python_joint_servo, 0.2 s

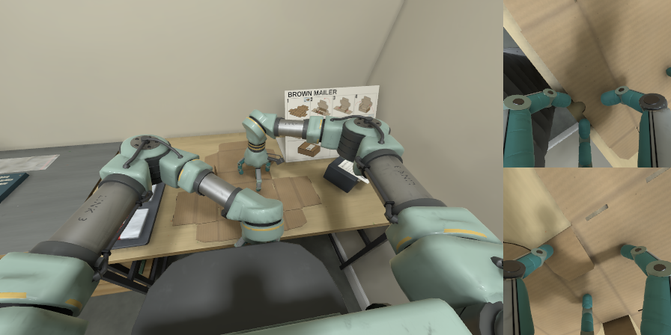R joints 86 20 -96 81 -123 99 90, 552 -89 17, 0 0 -100, -51 86 0, 111, tips 0 -64 146, 55 32 146, -55 32 147. L joints 85 -1 -105 126 -154 114 93, 328 -52 6, 31 1 -95, 95 3 31, 47, tips 0 30 132, 25 -19 133, -25 -19 133. Torso joints 296. Base. Camera 101 -12 533, 69 -9 -71, -13 -99 0
right.servo_j([1.498, 0.354, -1.670, 1.413, -2.148, 1.724, 1.574])
right.gripper.move(0.111)
right.move_thumb(0.000, -0.064, 0.146)
right.move_index(0.055, 0.032, 0.146)
right.move_middle(-0.055, 0.032, 0.147)
left.servo_j([1.478, -0.022, -1.825, 2.191, -2.687, 1.987, 1.631])
left.gripper.move(0.047)
left.move_thumb(0.000, 0.030, 0.132)
left.move_index(0.025, -0.019, 0.133)
left.move_middle(-0.025, -0.019, 0.133)
torso.move(0.296)
base.move(0.000, 0.000, 0.000)

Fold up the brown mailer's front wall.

right.servo_j([1.478, 0.352, -1.676, 1.409, -2.156, 1.706, 1.577])
right.gripper.move(0.110)
right.move_thumb(0.000, -0.059, 0.147)
right.move_index(0.056, 0.032, 0.147)
right.move_middle(-0.057, 0.031, 0.147)
left.servo_j([1.554, -0.078, -1.899, 2.225, -2.745, 2.000, 1.731])
left.gripper.move(0.044)
left.move_thumb(0.000, 0.029, 0.132)
left.move_index(0.026, -0.013, 0.133)
left.move_middle(-0.026, -0.013, 0.133)
torso.move(0.295)
